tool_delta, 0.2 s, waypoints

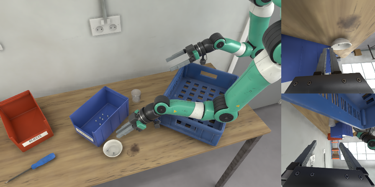R 146 627 813, -88 44 -16, 11 -13 -99, 80. L -97 773 503, -73 67 -11, 15 0 -99, 10. Base. Camera 825, 0 72 70, 100 0 0

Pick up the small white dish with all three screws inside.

R500500500 L493536514502500502490 B500500500
